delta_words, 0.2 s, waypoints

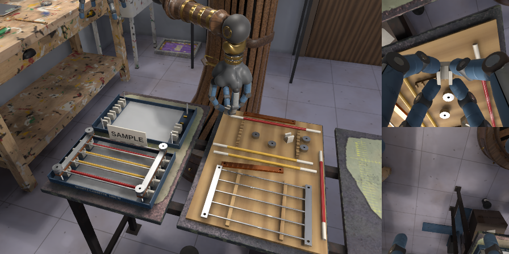R -420 494 1440, 0 100 0, 63 0 -77, 195, tips 0 -110 179, 109 0 179, 0 109 179, -109 0 179. L 131 628 841, 0 100 0, -15 0 99, 26, tips 0 22 177, 24 0 177, 0 -24 178, -22 0 178. Camera 730, 0 65 76, 100 1 0

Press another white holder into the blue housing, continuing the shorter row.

R right 0 tipaway 0 L left 50 up 1 away 5 ccw 7 close 15t500487493i479500489m500521488r521499488
